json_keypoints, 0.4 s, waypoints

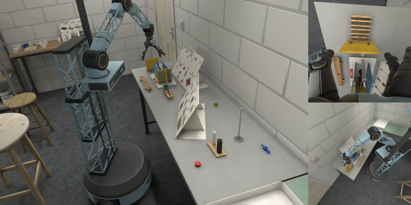R 265 739 157, 0 0 -100, 89 45 0, 152, tips 0 -89 176, 30 125 157, 0 87 178, -30 122 159. Base. Camera 855 -1483 1034, -23 82 -52, 97 21 -11
{"arm": {"points": [265.5, 738.9, 277.3, 188.2, 699.9, 157.6, 341.7, 778.2, 157.0], "thumb": [0.0, -89.1, 175.7], "index": [30.3, 124.9, 156.6], "middle": [0.0, 86.6, 177.9], "ring": [-30.3, 122.4, 159.1]}, "base": [0.0, 0.0, 0.000]}

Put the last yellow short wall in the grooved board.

{"arm": {"points": [266.5, 738.9, 245.3, 193.8, 702.2, 125.6, 338.0, 775.7, 124.9], "thumb": [0.0, -83.1, 175.8], "index": [30.3, 125.4, 156.5], "middle": [0.0, 80.0, 178.1], "ring": [-30.3, 124.4, 157.1]}}
